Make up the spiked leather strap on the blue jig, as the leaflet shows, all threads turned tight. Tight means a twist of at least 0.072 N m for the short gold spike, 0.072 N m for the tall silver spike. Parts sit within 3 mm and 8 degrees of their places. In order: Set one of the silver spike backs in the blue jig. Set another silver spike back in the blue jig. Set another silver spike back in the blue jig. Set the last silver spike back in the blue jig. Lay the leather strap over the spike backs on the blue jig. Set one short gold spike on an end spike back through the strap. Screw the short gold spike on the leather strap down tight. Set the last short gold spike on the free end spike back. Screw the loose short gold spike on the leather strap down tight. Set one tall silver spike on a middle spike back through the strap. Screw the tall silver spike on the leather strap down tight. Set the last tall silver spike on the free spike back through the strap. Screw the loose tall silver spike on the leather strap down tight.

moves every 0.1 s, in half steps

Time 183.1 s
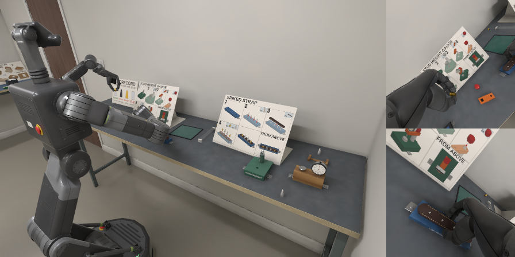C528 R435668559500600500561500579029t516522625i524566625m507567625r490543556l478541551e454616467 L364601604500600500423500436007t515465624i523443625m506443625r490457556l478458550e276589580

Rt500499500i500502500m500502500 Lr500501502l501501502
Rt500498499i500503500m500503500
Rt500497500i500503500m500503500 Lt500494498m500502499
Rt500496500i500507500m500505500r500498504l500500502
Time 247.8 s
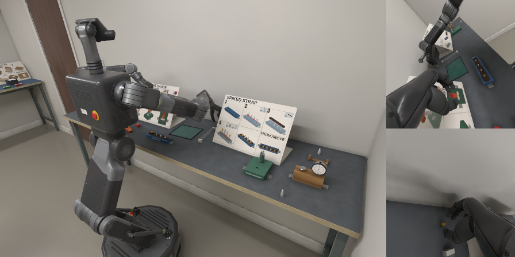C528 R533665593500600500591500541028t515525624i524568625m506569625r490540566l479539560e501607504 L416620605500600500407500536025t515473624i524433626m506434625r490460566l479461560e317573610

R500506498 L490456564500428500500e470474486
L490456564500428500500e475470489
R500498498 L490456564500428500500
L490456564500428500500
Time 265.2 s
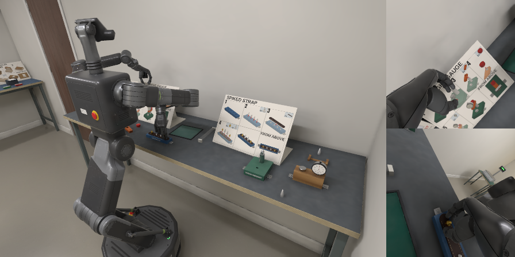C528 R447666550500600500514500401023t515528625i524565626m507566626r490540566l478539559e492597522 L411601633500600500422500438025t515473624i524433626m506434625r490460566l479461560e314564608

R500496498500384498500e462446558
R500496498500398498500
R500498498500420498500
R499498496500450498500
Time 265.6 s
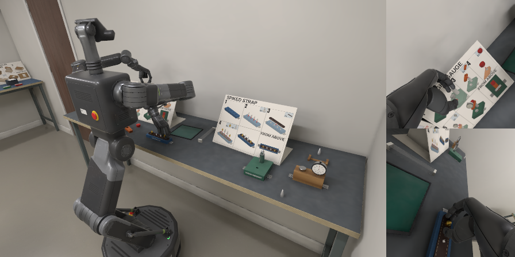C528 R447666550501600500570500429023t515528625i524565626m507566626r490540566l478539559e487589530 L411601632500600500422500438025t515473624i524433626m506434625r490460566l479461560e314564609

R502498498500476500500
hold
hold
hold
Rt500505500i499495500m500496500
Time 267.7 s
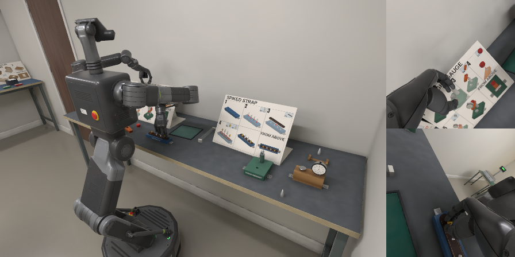C528 R447666550500600500495500400006t515536625i523555625m506559626r490540559l479540554e493594523 L411601633500600500422500438025t515473624i524433626m506434625r490460566l479461560e314563609

R501500496500614502500t501511497r500501498l500501498e548522432
R499500496500614500500t501510497m500494497r499501498
R499500496500614500500l500501499e551510417
R499500496500616502500r499501499
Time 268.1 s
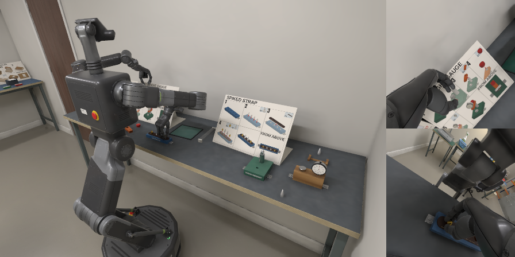C528 R447666550500600499427500432006t515536624i523554626m507559625r490542557l478541552e503598509 L411601632500600500422500438025t515473624i524433626m506434625r490460566l479461560e314564608

R499500496502616502500
R500500498502614502500e539502401
R500500498502614502500
R500500498502614502500
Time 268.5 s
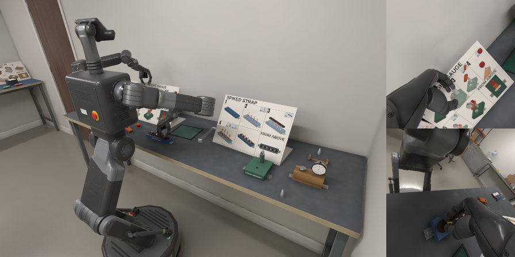C528 R447666550500600500400500503006t515536624i523554625m507559625r489542556l478542551e511598490 L411601632500600500422500438025t515473624i524433626m506434625r490460566l479461560e314564608

R498500498500608502500e516506418
R498500498500600502500e498538418
R496500499500600502500e476580413
R498500498502602500500e457602418
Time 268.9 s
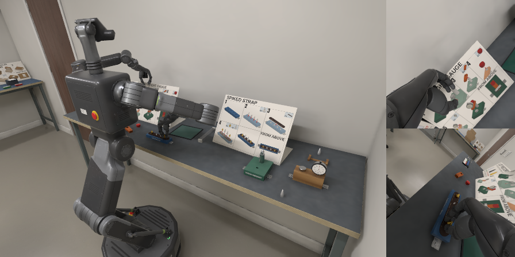C528 R446666550499600500425499566006t515536624i523554625m507559625r489542556l478542551e512604474 L411601632500600500422500438025t515473624i524433626m506434625r490460566l479461560e314564608

R500500500502610498500
R502500500502614498500
R500500502502618500500
R500500502502620500500
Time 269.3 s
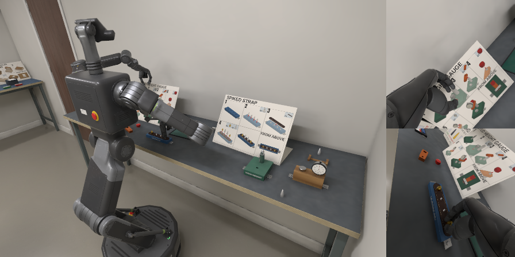C528 R446667550499600501489499599006t514536624i523554625m507559625r489542556l478542551e501623465 L411601632500600500422500438025t515473624i524433626m506434625r490460566l479461560e314564608

R502498502500620500500
R502498502500618498500
R502500500498606498500
R502500500498588498500e411552551
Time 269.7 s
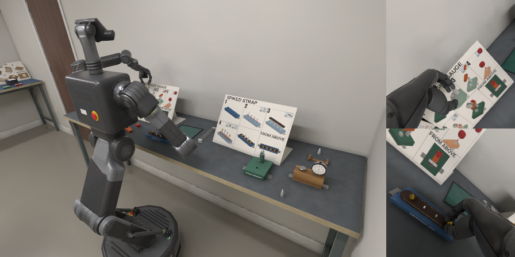C528 R446666550499600502561499580006t515536624i523554625m507559625r489542556l478542551e481641472 L411601632500600500422500438025t515473624i524433626m506434625r490460566l479461560e314564609

R502500498498558498500
hold
R502500498500508498500t501509497i500498499m499494498r500501499
Rt501507498i500499499m499495498r500501500
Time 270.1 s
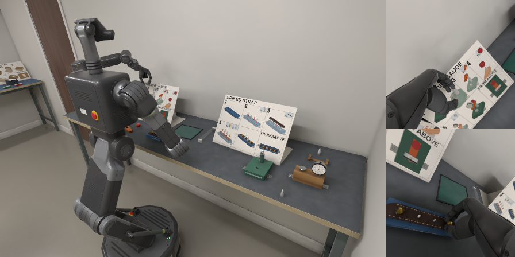C528 R446666550500600501579499562006t515536624i523554625m507559625r490542556l478542551e474644476 L411601632500600500422500438025t515473624i524433626m506434625r490460566l479461560e314564609

R502498498
Rt501505499i500499500m500496499
Rt500502500i500499500m500499500
R502500500500498500500t500499500i499500500m500501500
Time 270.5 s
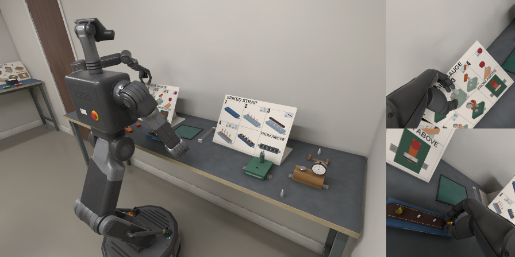C528 R446666550501600501579499561007t515535625i524555625m506559626r490543557l478542551e474644476 L411601632500600500422500438025t515473624i524433626m506434625r490460566l479461560e314564609

Rt500499500i500501500m500501500
R502500498500494500500t500498500i500502500m500502500
R502498498500486500500t500498500i500503500m500503500
R502496498500472500500t500494500i501510500m500506500r500499501l500499501
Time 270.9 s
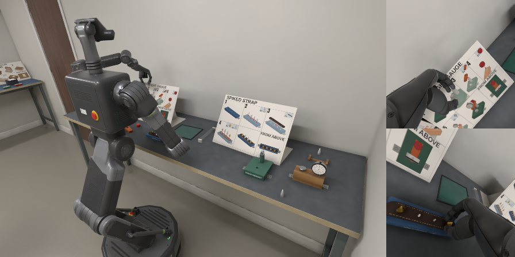C528 R446666550501600501576499565011t515533625i524556625m506562626r490543557l478542551e475643475 L411601632500600500422500438025t515473624i524433626m506434625r490460566l479461560e314564609

R502496498500450500500t500494499i500510500m500504499r500498503l501498503
R502496498500426500500t500497499i500507500r500499503l501497504e576454464
R502496498500404500500t500499500r500499507l501499505
R501498496500390500500r500499505
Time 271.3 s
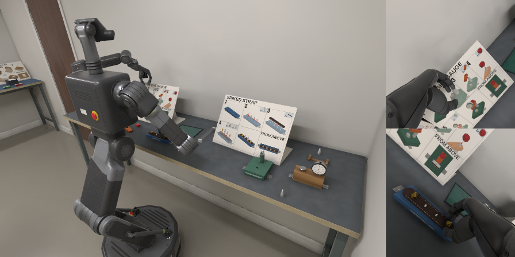C528 R446666550501600501540499592023t515528624i524566625m506565625r490541561l479539555e488636469 L411601632500600500422500438025t515473624i524433626m506434625r490460566l479461560e314564609

R499498496500384500500r500499505l500500503e599402465
R499498496500384502500r500500502
R502496498500388502500r500500502l500500502
R502496500500394502500r500500501
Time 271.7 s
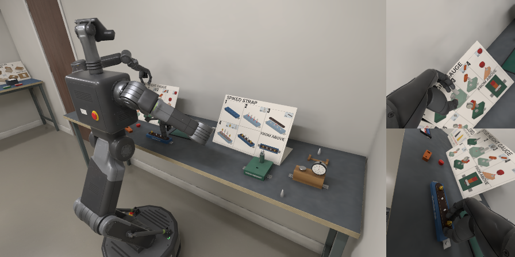C528 R446666550501600500465500594023t515528625i524566625m506565625r490540566l478539559e505618466 L411601632500600500422500438025t515473624i524433626m506434625r490460566l479461560e314564608

R502496500501398504500e547418545
R500496500501400504500e542410568
R502496502500402502500
R502496502500400500500
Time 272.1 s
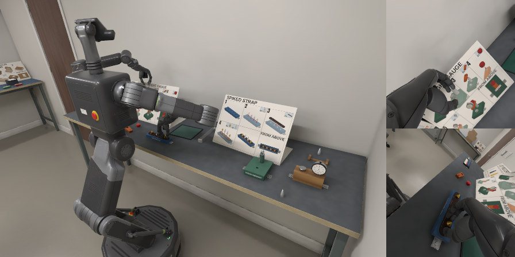C528 R447666550500600501415500552023t515528625i524566625m506565625r490540566l478539559e512602477 L411601632500600500422500438025t515473624i524433626m506434625r490460566l479461560e314564608

R502498500500396500500
R500496498500390500500
R500496498498384500500e472496601
R498496498498380500500
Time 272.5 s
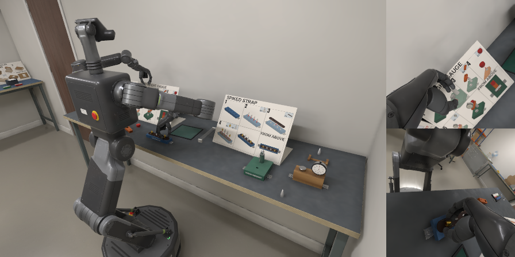C528 R447666550500600501402500482023t515528625i524566625m506565625r490540566l478539559e509601493 L411601632500600500422500438025t515473624i524433626m506434625r490460566l479461560e314564609

R500498500498380500500
R500498500500380498500e452486603
R500498498500380498500
R500498498499382496500
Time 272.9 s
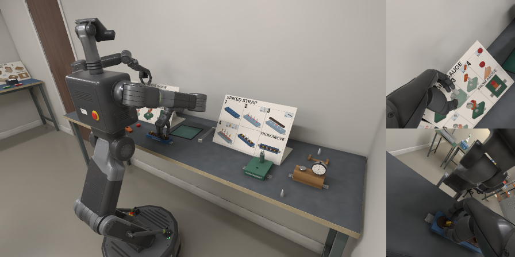C528 R447666550499600501444500417023t515528625i524566625m506565625r490540566l478539559e500599512 L411601633500600500422500438025t515473624i524433626m506434625r490460566l479461560e314564608

R500498498499380496500e446482578
R502498500499380496500
R502498500500382498500
R500498498500382498500e463462552
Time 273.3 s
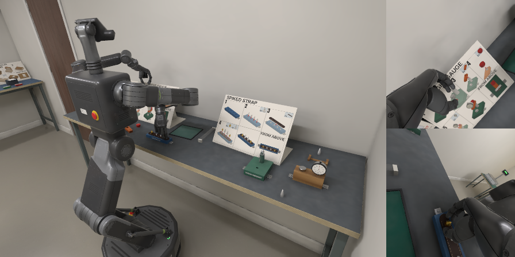C528 R447666550500600500519500402023t515528625i524566625m506565625r490540566l478539559e491596524 L411601633500600500422500438025t515473624i524433626m506434625r490460566l479461560e314564608

R500498498502386498500e466442551
R500498498502404498500
R500498498500428498500
R500498498500460500500
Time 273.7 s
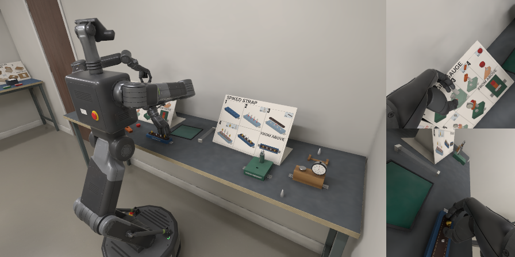C528 R447666550501600500576500435023t515528625i524566625m506565625r490540566l478539559e486587532 L411601632500600500422500438025t515473624i524433626m506434625r490460566l479461560e314564609

hold
R502498498500498500500
hold
Rt500502500
Rt500506500i500495500m500496501
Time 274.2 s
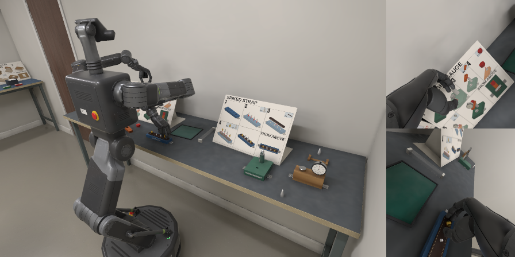C528 R447666550501600500580500440022t515528625i524566625m506565625r490540566l478539559e486586532 L411601633500600500422500438025t515473624i524433626m506434625r490460566l479461560e314564609

hold
Rt500506500i500495500m500495500
Rt500505500i500495500m500494500
Rt500505500i500495500m500494500
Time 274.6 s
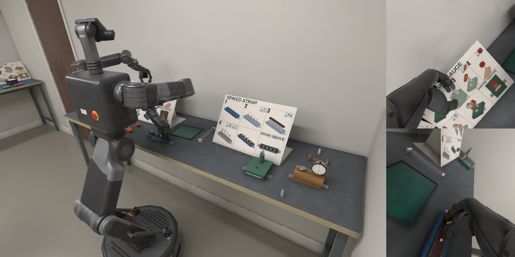C528 R447666550501600500580500440011t515534625i524560625m506560626r490540566l478539559e486586532 L411601632500600500422500438025t515473624i524433626m506434625r490460566l479461560e314564609

Rt500500499i500495500m500499500
Rt500500499i500494500
Rt500507498i499499499m500496498
Rt501512497i499498499m500494498r500500498l501500498
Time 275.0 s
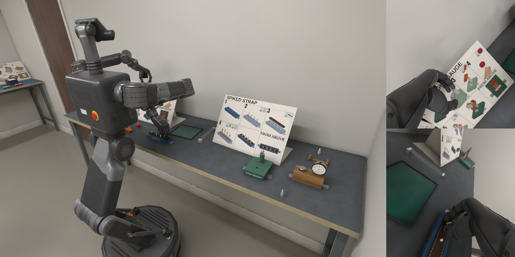C528 R447666550501600500580500440009t515534625i524555626m506559626r490540566l478539559e486586532 L411601632500600500422500438025t515473624i524433626m506434625r490460566l479461560e314564609

Rr500500497
R502500498500508500500i499497499l501500497
R502500498500522500500t501509498r500500497
R502500498500542500500r500500497l500500498
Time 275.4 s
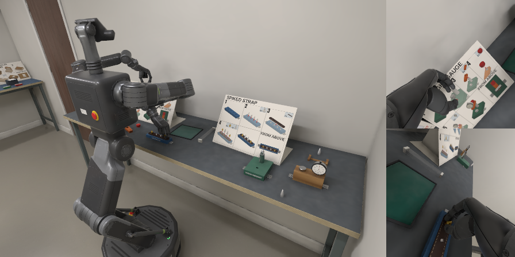C528 R447666550501600500576500435007t515536625i524557626m506558626r490540563l479539556e486587532 L411601632500600500422500438025t515473624i524433626m506434625r490460566l479461560e314564609

R502500498500564500500r500500497l500500498e509516488
R501502496500586500500
R501502496500602502500t501511497i499496499m500494498r500501497l501501498
R501500496500612502500t501512496i499495498l501501498e536524459
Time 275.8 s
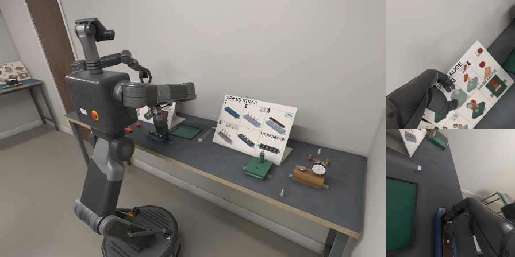C528 R447666550501600500534500406007t515536625i524557626m507558626r490540560l479540554e489591528 L411601633500600500422500438025t515473624i524433626m506434625r490460566l479461560e314564609

R501500496500618502500t502513496m499494497r500501497l500501498
R501500496500620500500l500501498
R501500496500620500500r500501498e551518429
R499500496502618502500l500501499
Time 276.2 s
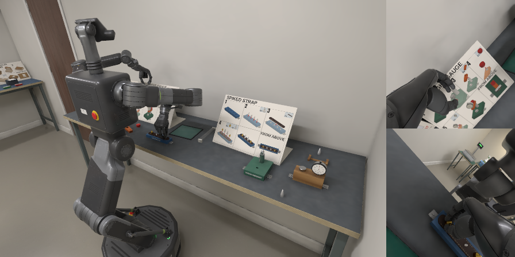C528 R447666550500600499457500410006t515536625i524556625m506557625r490541557l479541552e498595517 L411601632500600500422500438025t515473624i524433626m506434625r490460566l479461560e314564609

R499500496502618502500
R499500496502616502500t501512496m500495498r499501499e550510404
R499500496500618502500
R499500496500618502500e543494400
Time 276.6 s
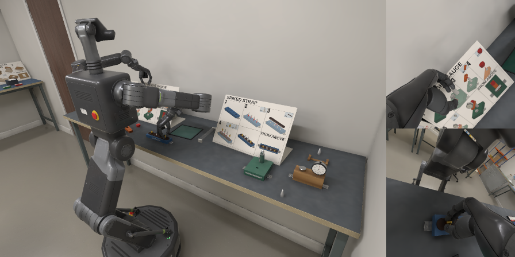C528 R447666550500600500405500468006t515536625i524556625m506557625r490542556l478542551e508597499 L411601632500600500422500438025t515473624i524433626m506434625r490460566l479461560e314564608

R499500496502618502500
R497500497502612502500
R497498497502604502500e512516417
R495498497502596502500e495552415
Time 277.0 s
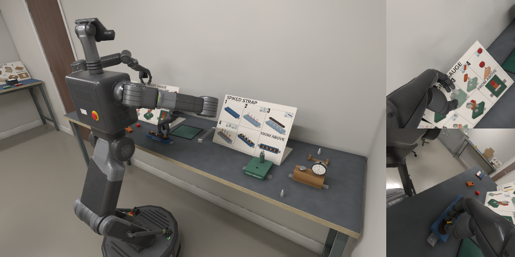C528 R447667550500600500409500541006t515536625i524556625m506558625r490542556l478542551e513597483 L411601632500600500422500438025t515473624i524433626m506434625r490460566l479461560e314564608

R496498499502598502500e473588410
R498500498502600500500e459598421
R498500498502606500500
R498498500502610498500
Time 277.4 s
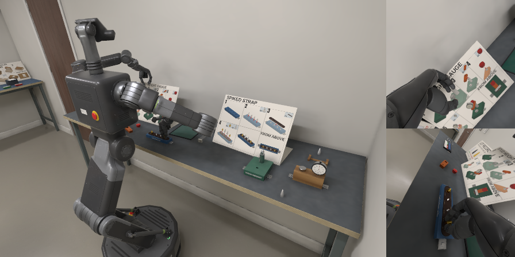C528 R446667550499600499454500589006t515536625i524556625m506558625r490542556l478542551e507613468 L411601632500600500422500438025t515473624i524433626m506434625r490460566l479461560e314564609

R498498500504616499500
R498498502504618499500
R500498502502618500500
R500498502500618498500
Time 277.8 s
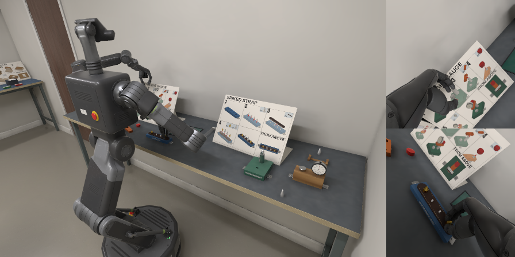C528 R446667550499600501529500596006t515536625i524556625m506558625r490542556l478542551e492632468 L411601632500600500422500438025t515473624i524433626m506434625r490460566l479461560e314564609

R500498502500604498500e398574556
R500498500500586498500
R502498500500554498500
R502498500500526498500
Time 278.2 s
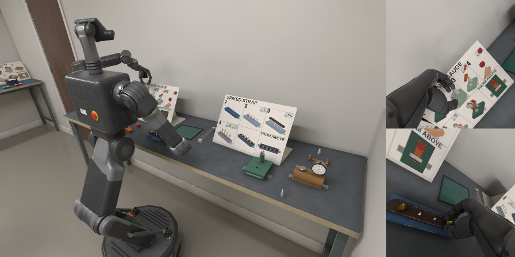C528 R446667550499600501577500564006t515536625i524556625m506557625r490542556l478542551e476643476 L411601632500600500422500438025t515473624i524433626m506434625r490460566l479461560e314564609

hold
Rt500511497r500501500
Rt500508498i499496499m500496499
Rt500506498i500498499m500498499
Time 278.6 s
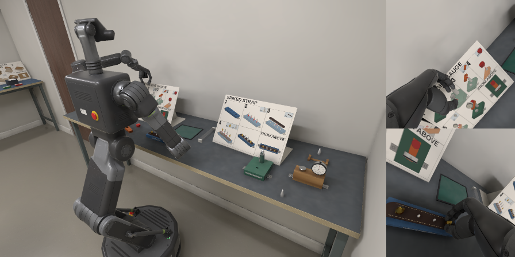C528 R446667550500600501579500562006t515536625i524556625m506557626r490543556l478542551e475643477 L411601632500600500422500438025t515473624i524433626m506434625r490460566l479461560e314564609

Rt500502500i500499500m500499500r500499500
Rt500500499i500501500m500501500
R502498500502498500500t500499500i500502500m500501500
R502498500502494500500t500499500i500503500m500502500
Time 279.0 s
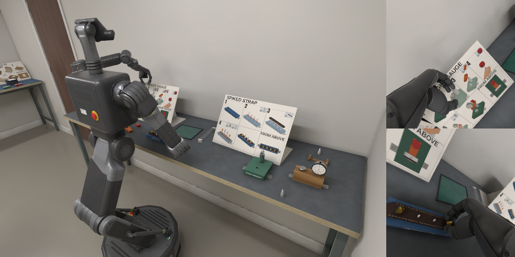C528 R446666550500600501578499562009t514534625i524558625m506559626r490542556l478542551e475643477 L411601632500600500422500438025t515473624i524433626m506434625r490460566l479461560e314564609

R500498498500484500500t500498500i500503500m500503500
R500498498500470500500t501494500i500506500m500507500r500499502l500499501
R502496498500446500500t501494499i500506500m500505499r500498503l500500503e557468473
R502498498500424500500t500496500i500504500r500499506l500499504
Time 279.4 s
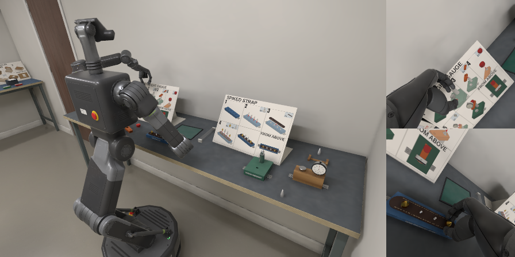C528 R446666550501600501565499576020t515529625i524564625m506564626r490541558l478541552e481641474 L411601632500600500422500438025t515473624i524433626m506434625r490460566l479461560e314564609

R501496496500402500500t500499500r500500504l501497504
R499498496500390500500r500500503l501498505e598410455
R501496496500384500500r500500502
R501498496500384502500r500500502
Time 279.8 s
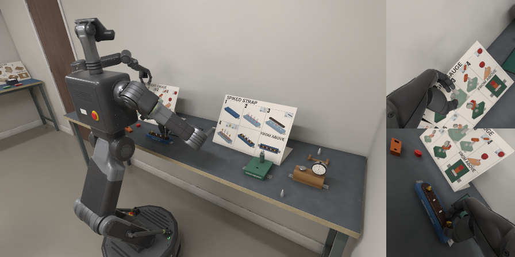C528 R446666550501600500500500600022t515528625i524565625m506565625r490540563l479539558e499625467 L411601632500600500422500438025t515473624i524433626m506434625r490460566l479461560e314563608

R502498498500390502500r500500502l500500502
R502498500500394502500r500500502l500500501
R500496500500398502500r500500502e548414549
R500496500501400504500e543406570
